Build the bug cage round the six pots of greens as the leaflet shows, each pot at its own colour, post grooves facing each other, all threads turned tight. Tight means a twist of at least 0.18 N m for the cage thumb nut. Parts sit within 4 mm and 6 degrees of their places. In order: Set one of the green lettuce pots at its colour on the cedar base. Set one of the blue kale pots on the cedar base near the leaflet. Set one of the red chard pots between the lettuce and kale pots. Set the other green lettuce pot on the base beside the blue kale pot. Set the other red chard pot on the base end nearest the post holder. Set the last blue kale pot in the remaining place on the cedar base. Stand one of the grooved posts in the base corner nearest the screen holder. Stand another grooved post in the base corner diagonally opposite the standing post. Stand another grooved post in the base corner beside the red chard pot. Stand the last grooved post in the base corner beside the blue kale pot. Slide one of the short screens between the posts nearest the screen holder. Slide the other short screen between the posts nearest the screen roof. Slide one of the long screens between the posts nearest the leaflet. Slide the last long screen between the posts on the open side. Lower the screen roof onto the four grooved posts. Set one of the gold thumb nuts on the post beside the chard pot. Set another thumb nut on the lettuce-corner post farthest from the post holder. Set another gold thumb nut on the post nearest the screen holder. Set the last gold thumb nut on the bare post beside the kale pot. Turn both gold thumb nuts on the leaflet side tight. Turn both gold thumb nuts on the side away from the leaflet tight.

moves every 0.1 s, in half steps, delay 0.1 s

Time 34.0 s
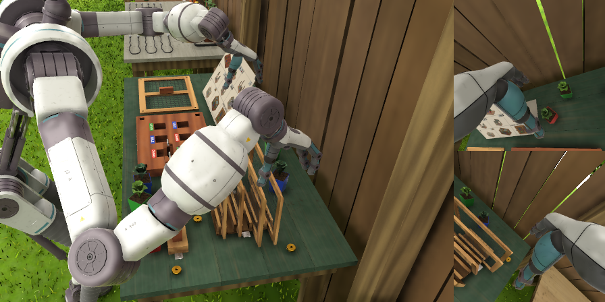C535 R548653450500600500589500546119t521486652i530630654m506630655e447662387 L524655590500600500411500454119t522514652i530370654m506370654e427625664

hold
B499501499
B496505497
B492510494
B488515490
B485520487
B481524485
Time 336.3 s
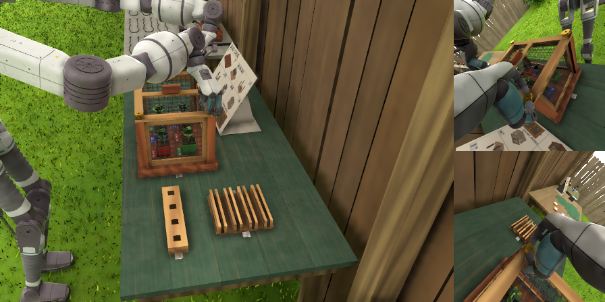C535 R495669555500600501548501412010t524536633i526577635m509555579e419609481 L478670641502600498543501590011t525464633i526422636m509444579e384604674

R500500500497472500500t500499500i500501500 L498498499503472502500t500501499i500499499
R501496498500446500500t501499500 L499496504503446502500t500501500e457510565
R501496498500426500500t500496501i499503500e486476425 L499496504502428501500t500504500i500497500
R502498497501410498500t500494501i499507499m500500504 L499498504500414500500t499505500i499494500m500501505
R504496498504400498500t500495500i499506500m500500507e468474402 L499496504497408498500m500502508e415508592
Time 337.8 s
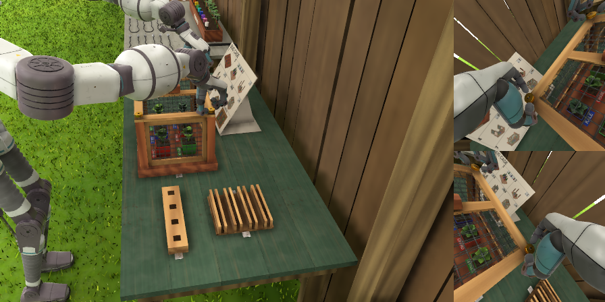C535 R497669555500600499568501573017t524532633i525585636m509554592e408596448 L477669643499600500402499522017t524468633i525416635m509446593e354601706

R505496504503440500500 L501498498501440498500
R503496502502438501500 L498500499500436500500
R499502504502432501500e513552549 L497502498502426501500e531512471
R502500504502426501500 L497502500502414501500
R499504504500418500500 L498500496502406501500e559516444
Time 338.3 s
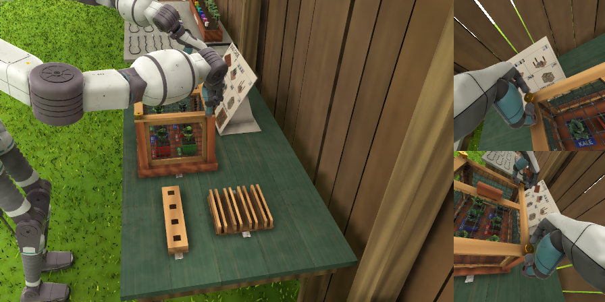C535 R497669556501600500514500599017t524532633i525585636m509554592e411603455 L477669643500600499408499460017t524468633i525416635m509446593e358605703

R501500506500412500500 L498502496502400501500
R499502504500414500500 L498500496503404502500e568520424
R499500504498420499500t500499500i500498499 L495504496503414502500i500501500
R499500504497434500500t500503500i500495499 L498502496503434502500t500496500i500505500
R496502505496452502500 L498504496502452504500i501505500
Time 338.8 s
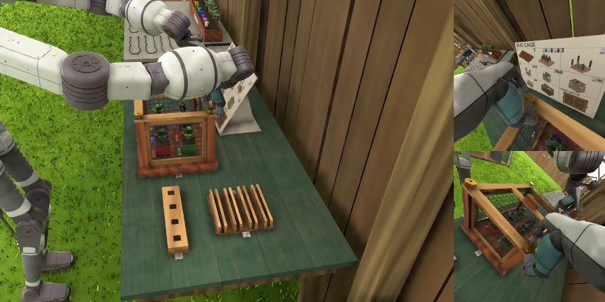C535 R497669557501600502441499581017t524532633i526583635m509554592e419606479 L476670643501600499469499405017t524468633i525416635m509446593e372611686

R496502502496474502500t500504500i500495500 L497502498502472504500t500496500i500505500e522500469
Rt500503500i500496500 L497502498t501502500i501505500
Rt500501500i500500501 Lt500501500i500501499
R501502498498500499500t500500499i500499499 Lt501498499i501503498m500500498
Rt501502498i501496498m500500497 Lt501494498i501504497m500501496
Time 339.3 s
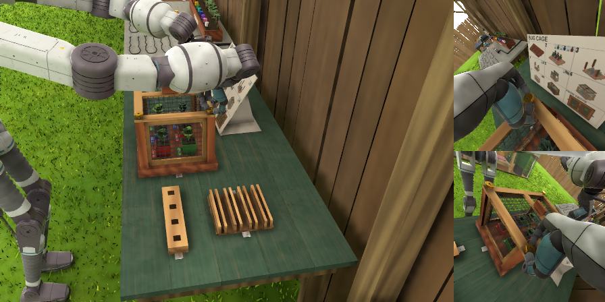C535 R496670557500600501429499570011t524535633i526579636m509554592e422604490 L476670642500600500486499401013t524467633i526422635m509446593e377612680

R500500500t501505498i501494497m500499496 Lt501494498i501505498
Lt500493498i501507498m500500496
Rt500506498i501493498m500500496 Lm500500496
Rm500500496 Lm500500496
R501500498500512500500m500500496 L500500500500512500500m500500496
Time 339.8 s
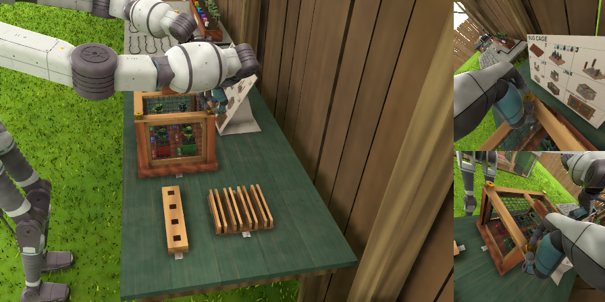C535 R496670557500600500429500570009t524536632i526577635m509554587e422604490 L476670642500600500486500401010t524464633i526423635m509446586e377612680

R501500498499528502500t501506498m500500496e492502460 L502500501500528500500m500500496
R501500498499550502500m500500496 L500500503500550500500
R501500498500568500500 L502500501500568500500m500500497
R501498496500582500500m500501497e463512391 L500500503500586497500e442478572
R500500493502588501500 L502500501498598499500m500499498
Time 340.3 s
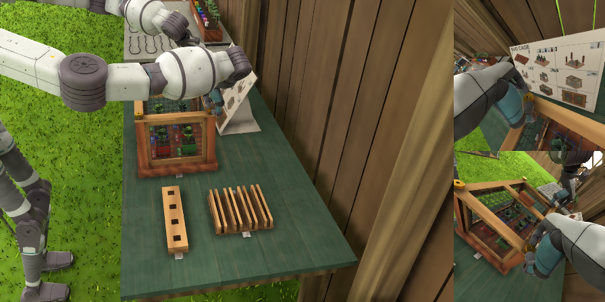C535 R497670557500600498464501593009t524536633i526577635m509554581e419606477 L477670643499600501446500416009t524464633i526422635m509446581e372610688

R499498494503586500500 L502500504498598499500e435476569
R500500497503580500500m500501499 L503500502497594498500i501507497m500498499
R500500497503574500500e472480433 L503498502496584499500
R498502499503568500500 L502500501496574499500
R498500499501564498500 L504500501497566498500
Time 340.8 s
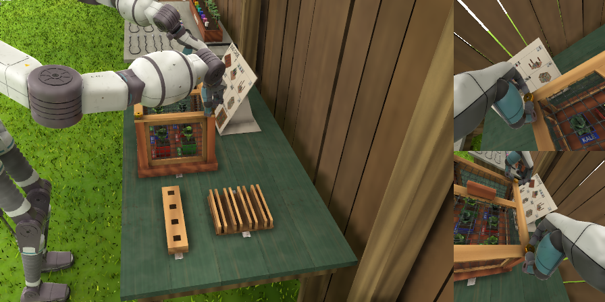C535 R497670556499600499537501593010t524536633i526577635m509555579e410604454 L477670643499600501401499485010t524464633i526422635m509444579e357604703

R497502498501562498500e486496472 L503500500498562499500e487484515
R497502498501562498500 L502500501497562500500e497472510
R497502498500562500500 L503500500497562500500
R498502499498560499500 L506498499497560500500
R498502499498560499500 L504500498497560500500
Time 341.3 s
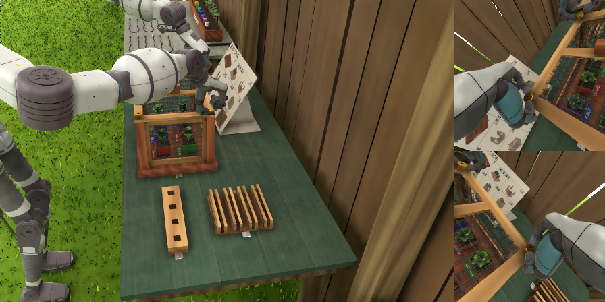C535 R496669555499600500582501557010t524536633i526577635m509555579e407602448 L478670643500600501410499543010t524464633i526422635m509444579e355600706

R498502499498562499500 L504500498497562500500
R498504499497566500500 L501500498498564499500
R497504500497576500500 L502500497500570500500
R496504499497590500500e525518563 L502500497500580503500
R496504502497600500500 L502500497500588503500
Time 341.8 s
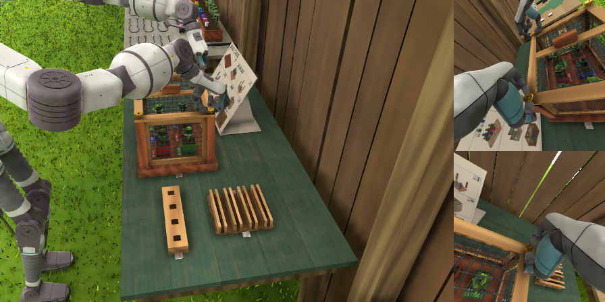C535 R496669555500600501600501496010t524536633i526577635m509555579e409606453 L478670642501600501451500587010t524464633i526422635m509444579e361605700

R498504503496606502500e537520599 L502500497500590500500
R496506502496602502500 L501502496502590501500
R496504502494590501500 L501500496503586502500
R496504502494572501500t500503499i500497499 L501500496503570502500t500497499i501504499
R498504503496554502500t500500501i500499500e513508567 L500500497503552502500t500500501i500500501
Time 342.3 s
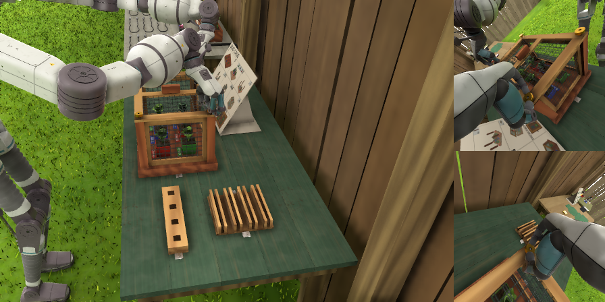C535 R495669555500600502560501420010t524536632i526577635m509555579e416612476 L478670641502600499530501595010t524464633i526422635m509444579e380605679

R497502500496526502500t500499500i500501500 L498498499t500501500i500499500
R499500502496490502500 L500496500503492502500t500501500
R500502500497460500500t500499499 L500498503503460502500t500501499i500499499e471504546
R501498498500438500500t500498500i500501500 L499496504502438501500t500502500
R502498497503420500500t500495500i499504500e481478414 L499498504500422500500t500505501i499496499
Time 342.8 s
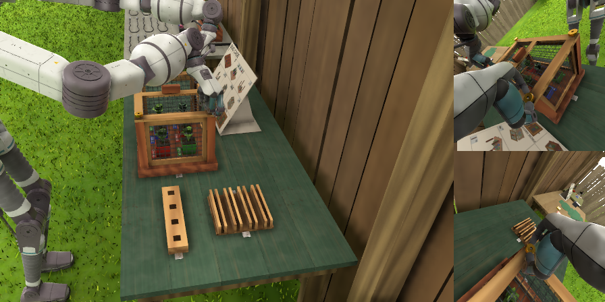C535 R495669555500600499562500421012t524535632i526579635m509555579e418612480 L478670641500600501527500596013t524466633i526420636m509444579e383604675

R502498497503404500500t500495501i499505500 L499498504498410499500t500505500
R502496497503398500500t500497500m500500501e468474402 L499496504498408499500t500502500i500496500m500501504e418502588
R501498498504398498500t500501500m500499506 L498498503498412499500t500499499i500498500m500500507
R504496501506406499500t500502500i500501500m500500507e468480425 L499498502498420496500t500498500m500500507
R503500500506418499500m500500507 L499502502498428496500m500500507
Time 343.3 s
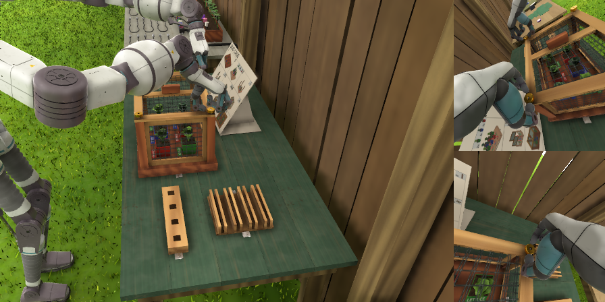C535 R496669555500600498600500498019t524531633i525584635m509555583e411606457 L478669642499600501449498586019t524469633i526416635m509445584e364605697

R504498501506428499500m500500507 L499500502497432498500m500501506
R504498501503434500500m500499506e488484472 L499498502498434499500m500501505
R504498501503438500500 L498500503500436497500
R502496504504438501500m500500502e499478492 L497500500500438497500m500500502
R503498502504438501500 L497500500500438500500e492504504
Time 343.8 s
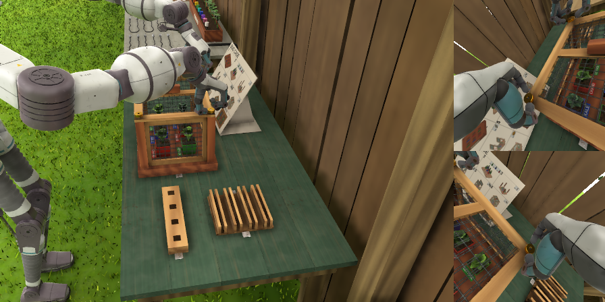C535 R496669555500600498581501559018t524532633i525585635m509554592e407602448 L478670643499600500408499540018t524469633i526415635m509446592e355601706

R506496502503438500500 L500498500500440500500
R503502502503438500500 L497504500501438498500
R502498504503438500500e513512527 L500500500501436498500
R502496504503434500500 L498500499503432500500
R502498504502430501500 L496502499502422501500e539512464
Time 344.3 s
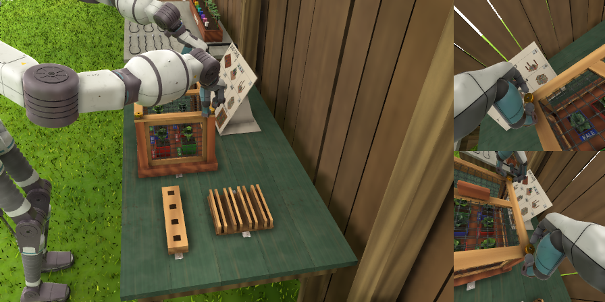C535 R497669556501600499534500594018t524532633i525585635m509554592e409602451 L477669643500600499402500482018t524468633i526415635m509446593e355603705

R499502504502424501500 L497502498502412501500
R501500506500416500500 L500500497503404502500
R501502506500412500500 L498502496503400502500e570520425
R500502507499416502500 L498504496503408502500
R499498504497426500500t500502500i500498500 L500500497503422502500t500498500i500502500
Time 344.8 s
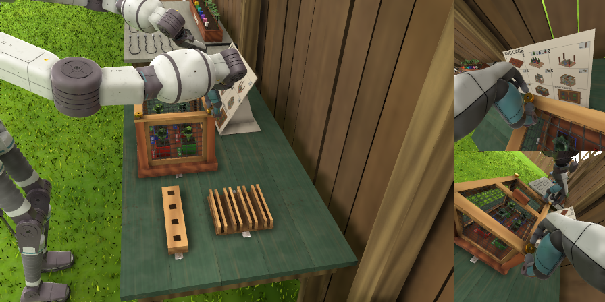C535 R497670556501600501461499592018t524532633i525585635m509554592e416606471 L476670643501600498449499414018t524468633i526415635m509446593e368609692

R496500505497442500500t500505500i500495500 L497502498503442502500t500495500i500505500
R496502502497460500500 L495504496503460502500e530506460
R497500500497480500500i500495500 L497502498503480502500i501505500
Rt500498500i500499500 Lt500503500i500500501
Rt500499499i500498499m500500499 L500500500t500500499i500502499m500500499
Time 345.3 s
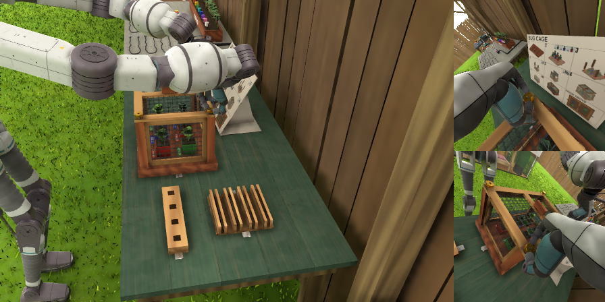C535 R496670557500600501429500570011t524536633i526580636m509554592e422604490 L476670642501600500486500401012t524465633i526420635m509446593e377612680

Rt501502499i501496498m500499496 Lt500497498i500504498m500501496
Rt501503499 Lt500494498i501506497
Rt501504499i501495498m500500496 Lm500500496
Rt500505499m500500496 Lt501494498i501506498m500500496
Ri501495499m500500496 Lm500500496
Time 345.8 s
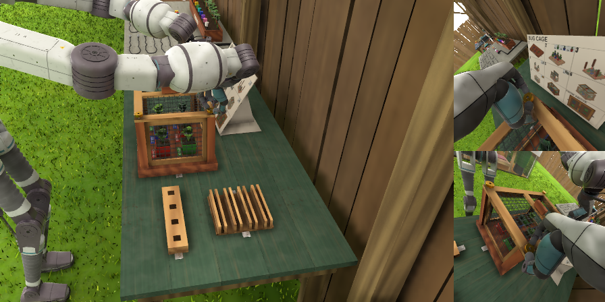C535 R496670557500600500429500570010t524536633i526578635m509554588e422604490 L476670642500600500486500401010t524464633i526422634m509446588e377612679

R500500500500510500500m500500496 L500500500500510500500t501494498i501506498m500500496
R501502498500524500500t501505498i501494498m500500496 L500500500500524500500m500500496
R502502497500544500500t501506498m500500496 L500500503500544500500m500500496
R502500497500564500500i501493497m500500497e477510409 L500500503500564500500
R501500496500580500500m500501498 L500498503498584499500m500499497e446476570
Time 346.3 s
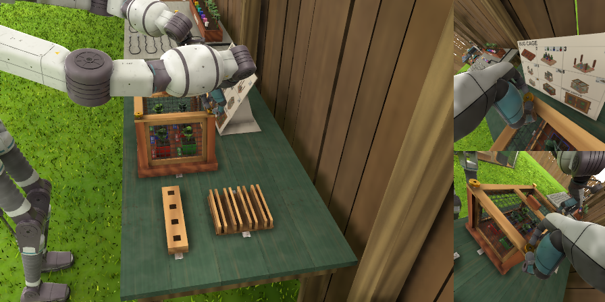C535 R497670557501600499448501585009t524537633i527578635m509554581e420606483 L476670643500600501462500408010t525464632i526422635m509446582e374611684

R499500494502588501500t501506498m500501498 L502498501498598499500
R498500496502586501500m500502498 L502500504498600499500
R498500496503582500500 L502500501497594500500e443480560
R498500499503576500500 L503498502496586499500
R500502497503568500500e477478443 L504500501497576498500
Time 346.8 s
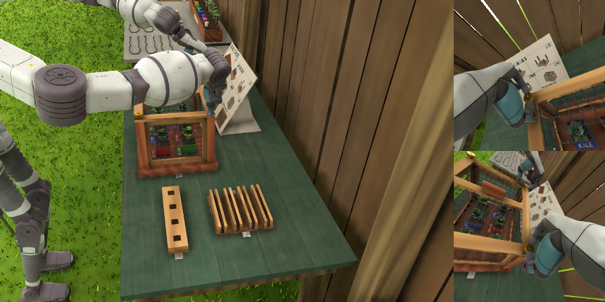C535 R497670556500600498522502597010t524537633i527577635m509556578e411606458 L477670643499600501405499469010t525464633i526422635m509445579e360605701

R498500499501564498500 L504498501497566498500
R498500499501564498500e484492468 L503500500497562500500
R497502498501564498500 L502500501497562500500e495474511
R498502499501562498500 L503498500498562499500
R498502499500560500500 L503498500498562499500
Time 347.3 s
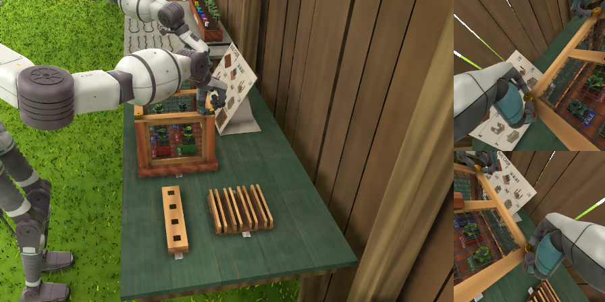C535 R497670555500600499574501568010t524537633i527577635m509556578e407602448 L477670643500600502405499530010t525464633i526422635m509445579e355600706

R498504499500558500500 L504500498497560500500
R498502499498560499500 L504498498497562500500
R498504499497566500500 L502500497497564500500
R497504500497574500500 L502498497499568502500
R496504499497588500500e525518558 L502500497499576502500
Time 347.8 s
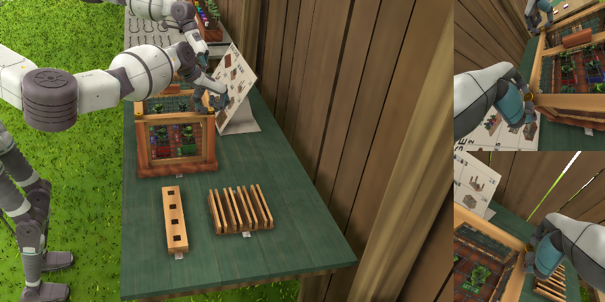C535 R496669555499600501599501515010t524537633i527577635m509556578e408605450 L478670642501600501437500578010t525464633i526422635m509445579e358603703

R494504501496598499500 L502500497499586502500
R496504502494604501500e535522598 L502500497502590501500
R498506503496602502500 L502500494502590501500
R498504503494592501500 L501500496503586502500
R496504502494578501500t501504499i500496499e522516588 L499500494502576504500t500496499i501504499
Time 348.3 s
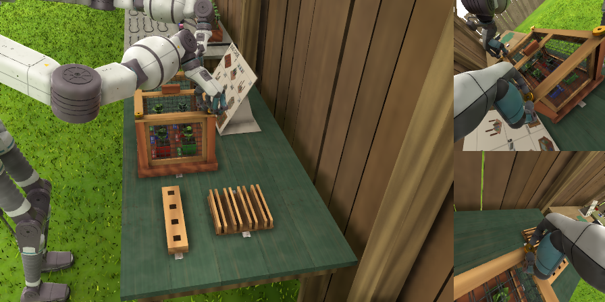C535 R495669555500600502573501432010t524536632i527577635m509556578e415611470 L478670642502600499512501599010t525464633i526422635m509445579e375606685

R496504502496558502500t500501500i500499500 L498498496503558502500t500499500i500501500
R499504502496532502500t500499500i500501500 L498498496503532502500t500501500i500499500
R500502500496498502500 L498498499503496502500
R501500498497466500500t500499500i500501500 L500496503503466502500t500501499i500499499e477500538
R501498498500442500500t500498500i500501500 L499496504502442501500t500501500
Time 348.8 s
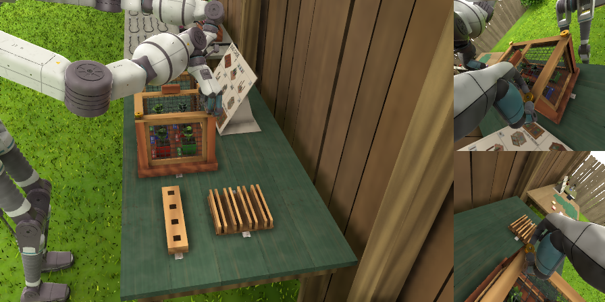C535 R495669555500600500551500414012t523535632i526579635m509556578e418613483 L478670641501600500539500592012t525465633i526420635m509445579e385604672

R501498498500422500500t500495501i500504500e482478420 L500496503500424500500t500505501i499496500
R502498497501406498500t501494501i500504500 L499500504500412500500t500504500
R502498497503398500500t500497500i499504500m500499502e469474400 L499498504498408499500t500502500m500500501e419504590
R502498497503398500500t500501500m500499507 L498500503497412498500t500499500m500501506
R503498500506404499500t500502500e469478420 L498498503497418498500i500499500m500500507
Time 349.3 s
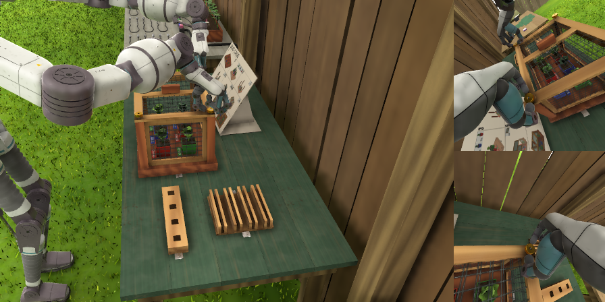C535 R496669555499600498597500477020t524530633i526584635m509555579e413608463 L478670642499600502467498594018t525469633i525416635m509445580e369606692

R503500500506416499500m500500507 L498500503497424498500m500500508
R504498501506426499500m500500507 L499500502497430498500m500500507
R506496502503432500500m500500506 L499500502498434499500m500500506
R504498501503436500500m500499505e493484482 L496500502500436497500
R503498502504438501500e498476489 L497502500501438498500
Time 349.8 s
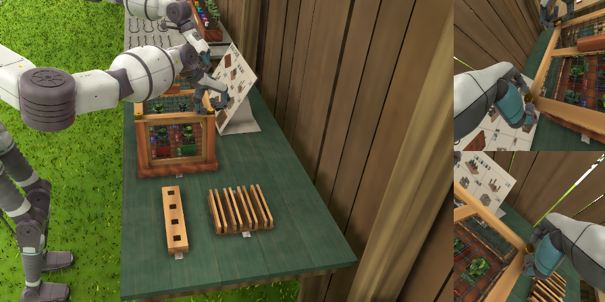C535 R496669555500600498588501547018t524531633i525584635m509555591e407604449 L478670643499600500415499553017t525468633i525415635m509446592e356602705

R503496502504438501500 L497500500500438500500e492502504
R503498502503438500500 L498500499500438500500
R503500502503438500500 L497502500501438498500
R503498502503438500500e512512524 L498500499501438498500
R502498504503436500500 L498502499501432498500
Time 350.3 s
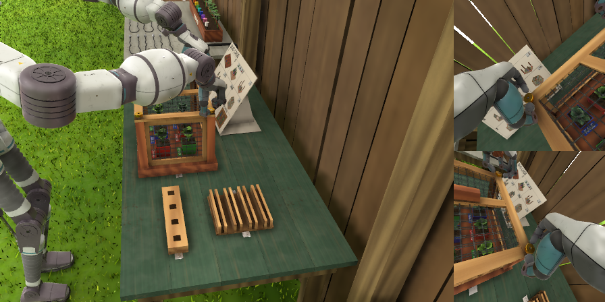C535 R497669555501600499548501588017t524531633i525584635m509554593e408602449 L477669643499600500400499498017t525468633i525415635m509445592e355602706

R502498504502430501500 L497502500502422501500e535514469
R502502504500424500500 L497502498502414501500
R501500506500418500500 L500500497502406501500e559516439
R499502504500414500500 L498502496503400502500
R501498506500414500500 L498500496503406502500
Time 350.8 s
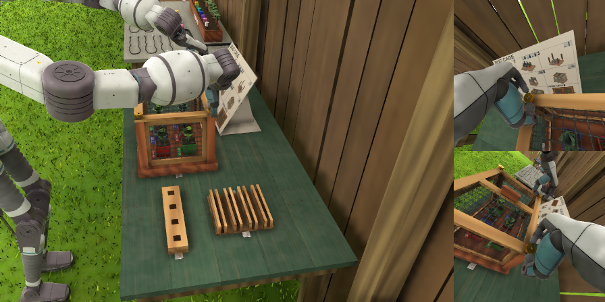C535 R497669556501600501479500598017t524531633i525584635m509554593e414606464 L477670643500600498431499428017t525468633i525415635m509445592e364607697

R498502506499422502500t500502500i500499500 L496504495503418502500t499498500i500502500e558518428
R496502505497438500500t501505500i501495500 L497504498503436502500t500495500i501505500
R498502503496456499500 L498502499503456502500
R499502502497478500500i500495500 L497504498503478502500t500497500i501505500
Rt499500500i499500500 Lt500503500i500505500
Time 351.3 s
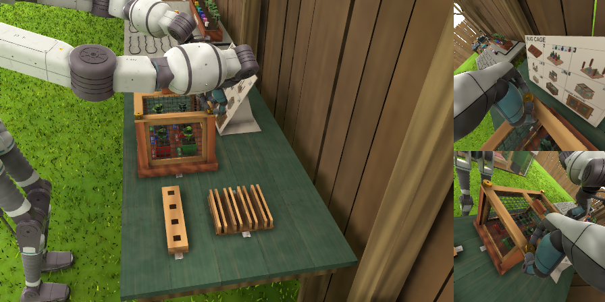C535 R497670557501600502429499571011t524535633i526580635m509554593e421604488 L476670642500600499484499401011t524464633i526420635m509445592e376612681

R498500499497498500500t500499499i500498499m500500499 Lt500501499i500502499
Rt500502498i501496498m500500496 Lt500497498i500503498m500500497
Rt501505498i501494498 Lt501493497i501504497m500501496
Rm500500496 Lt501494498
R501500498500504500500t501506498i501494498m500500496 L500500500500502500500t501494499i501506498m500500496
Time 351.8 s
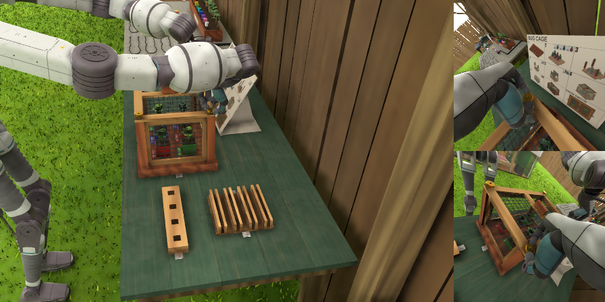C535 R496670557500600501428500570010t524536633i526578634m509554589e422604490 L476670642500600500485500401010t524464632i526422634m509446589e377612679

R501500498500516500500t500506498m500500496 L500498500500514500500m500500496
R500500497499532502500t500506498m500500496 L500498500500532500500m500500496
R500500497499554502500i501494498m500500496e481510424 L500500503500554500500t500494498i501506498m500500496e469482549
R502500497500572500500m500500496 L500500503500572500500
R502498494501582498500 L500498503498588499500t500493498i501507498m500500496
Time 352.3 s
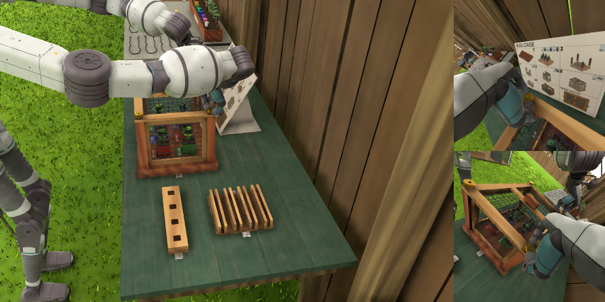C535 R497670557500600499453501588009t524537632i527578634m509554583e420605481 L476670643499600501456500410009t525464633i526422635m509446583e374610685

R501500496503588500500m500501497e459504390 L500500503498598499500e434478576
R500498497503586500500 L502500504498598499500
R500498497503578500500 L503500502497592500500m500498498
R500502497503572500500 L503500502496582499500e456482542
R500500497503568500500 L504500501497572498500
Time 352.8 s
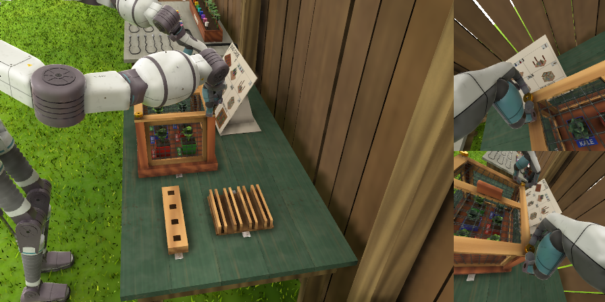C535 R497670556500600499527501596010t524536633i527577635m509555579e411605456 L477670643499600502403499474010t525463633i526422635m509445579e359605701

R498500496501564498500 L504500501497566498500
R497500498501562498500e486494475 L503500500497562500500e488484513
R498502499500562500500 L502500501497562500500e497474508
R498502499500562500500 L503500500497562500500
R498502499500560500500 L504500501497560500500
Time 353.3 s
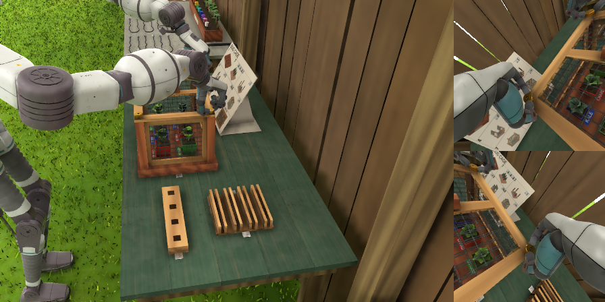C535 R497670555499600500577501564010t524536633i527577635m509555579e407602448 L478670643500600501406499534010t525464633i526422636m509444579e355599706

R498504499498558499500 L504500498497560500500
R498502499498562499500 L501500498498562499500
R498502499497568500500 L502500497498564499500
R497504500497580500500 L504500498499572502500e540546452
R496504499497594500500e529518566 L502500497500582503500
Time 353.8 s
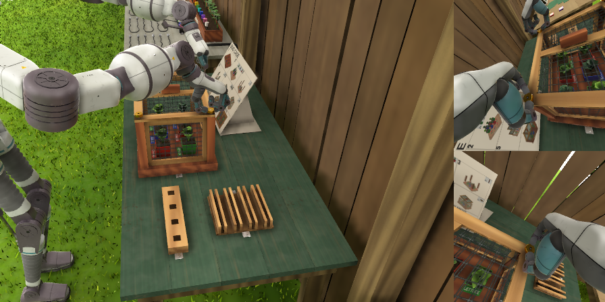C535 R496669555499600501600501510010t524537632i527577635m509555579e408605451 L478670642501600501441500581010t525463633i526422636m509444579e359603702

R496504502496602502500 L501502496500588503500
R496504502494604501500t502506499m500501499e535522600 L502500497502592501500
R496506502494598501500 L501502496502590501500
R498504503494586501500t502505499 L499500494502582501500t500494498
R498504503496568502500t500502499i500498499e518514580 L499500494503566502500t500497499i500503499
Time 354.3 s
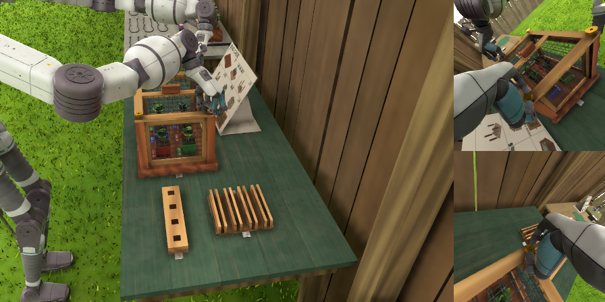C535 R495669555500600502568501427010t524536633i527577634m509556578e416611472 L478670642502600499519501598010t524463633i526422636m509444579e376607683

R496504502496550502500t499500500i500501500m500499501 L500500497505550504500t500501500i500500501
R497502500496518502500 L500498500503518502500i500499500
R498502499496484502500t500499500 L500498500503484502500t500501500
R501498498497456500500t501498500i500501500 L500498503503456502500t500501500i500499499
R501500498500434500500t501497500i500502500e488480432 L500498503502434501500t500502500i500498500e446514574
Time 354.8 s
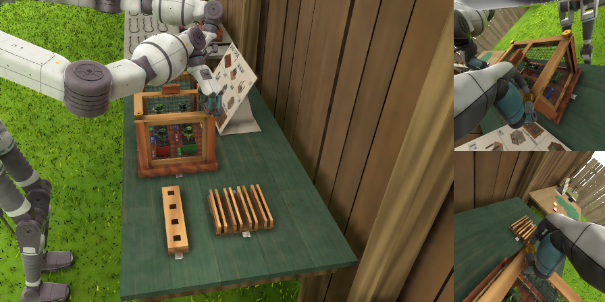C535 R495669555500600500554500416011t523535633i526579635m509555579e418613482 L478670641500600500536500593013t525465633i526421636m509444579e384605672

R501500498503416500500t500495500i500504500 L499498504500418500500t500505500i499494499m500501502
R502498497503402500500t499495500e472476400 L498498506498410499500t500505500m500501507
R502498497503396500500t499498500i499503500m500500503 L499498504498410499500t500502500m500500507
R504496498503398500500t500501500m500500507e466476411 L498498503498412499500t500499500i500499500m500500507e426496574
R503498500504408498500m500499509 L499500502498420496500m500500507
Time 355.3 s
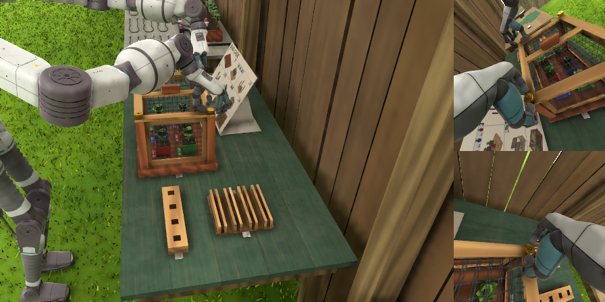C535 R496669555499600498599500484019t523530633i526584635m509555581e412608461 L478670642499600501461498592020t524470633i525415635m509445585e367609693

R503498500506418499500m500499509 L499500502498426496500i500501500m500501506
R503500502504426501500t501501501e481484461 L499502502498430499500
R503498502504432501500m499500504 L498500503498434499500m500500502e469492525
R504496501504436501500 L498500503500434497500
R502500501503438500500e502482494 L497504500500436497500
